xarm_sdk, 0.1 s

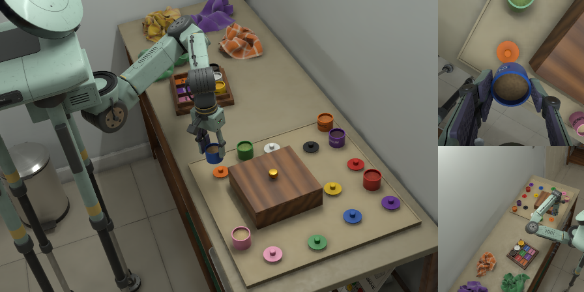R 498 -233 141, 0 -1 -100, 59 -81 1, 50. Base. Camera 220 -1525 1290, 17 74 -65, 94 -32 -12
arm.set_servo_cartesian([497.9, -233.2, 141.3, 179.6, 0.2, 36.2])
arm.set_gripper_position(356)
base.move(0.0, 0.0, 0.0)

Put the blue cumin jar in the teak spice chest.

arm.set_servo_cartesian([508.4, -179.4, 144.9, 180.1, 0.0, 36.1])
arm.set_gripper_position(291)
base.move(-0.2, 0.0, 0.0)
